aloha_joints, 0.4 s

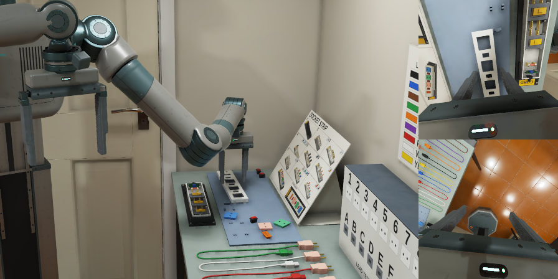R joints 100 16 -87 86 -81 97 -109, 626 -15 434, 0 0 -100, 0 -100 0, 128. L joints 37 29 117 99 -46 -99 25, 60 725 52, 0 0 -100, -34 -94 0, 67. Torso joints 821. Base. Camera 1716 -318 803, -83 47 -30, 49 87 1
[0.653, 0.499, 2.050, 1.724, -0.809, -1.735, 0.441, 0.52, 1.744, 0.271, -1.511, 1.505, -1.412, 1.685, -1.894, 1.00, 0.821, 0.000, 0.000, 0.000]

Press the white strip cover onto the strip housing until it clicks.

[0.635, 0.487, 2.082, 1.675, -0.783, -1.684, 0.459, 0.52, 1.744, 0.271, -1.512, 1.505, -1.412, 1.685, -1.894, 1.00, 0.821, 0.000, 0.000, 0.000]
